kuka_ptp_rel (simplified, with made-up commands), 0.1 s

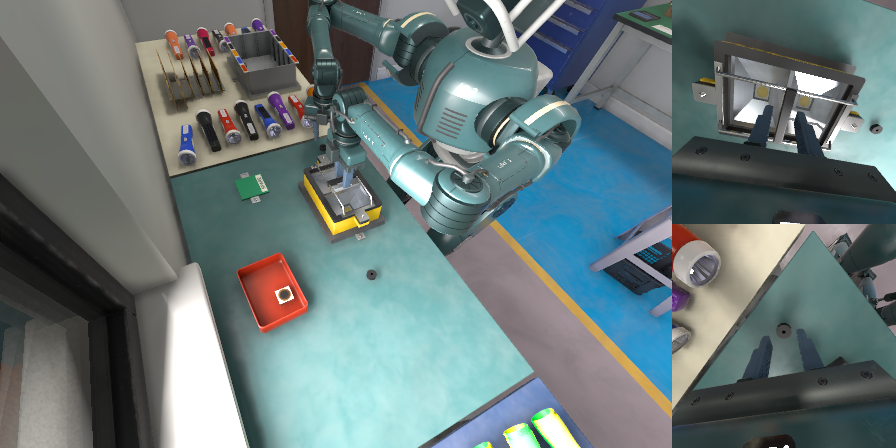R joints 100 63 -105 135 -91 83 -163, 321 -224 50, 0 -1 -100, -81 58 0, 35. L joints 99 17 -92 107 98 -88 89, 374 4 105, 0 0 -100, 0 100 0, 31. Torso joints 251. Base. Camera 677 506 690, -30 -52 -80, -90 44 5

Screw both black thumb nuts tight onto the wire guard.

L: PTP_REL {A1 0.40, A2 0.09, A3 0.40, A4 -0.03, A5 0.50, A6 -0.40, A7 -0.08}
